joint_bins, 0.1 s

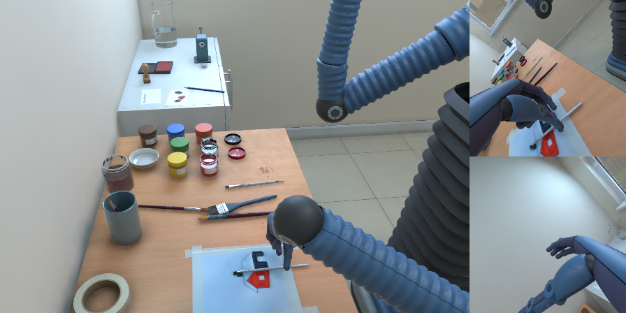R joints 51 6 9 136 6 -89 84, 662 -297 632, 84 54 4, 53 -84 11, 116, tips 15 -27 139, 23 111 142, 6 111 142, -11 111 137. L joints 40 34 -29 95 77 -92 -54, 713 240 40, 0 3 -100, -2 100 3, 24, tips 15 -22 145, 23 -61 142, 6 -61 142, -9 -32 71. Torso joints 347. Camera 879 768 719, -8 -80 -59, -100 10 0

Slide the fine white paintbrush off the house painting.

128 128 128 128 128 128 128 255 128 128 128 128 128 128 128 128 128 128 128 128 126 127 129 127 125 128 127 33 128 126 128 128 129 128 128 130 128 128 128 128 128
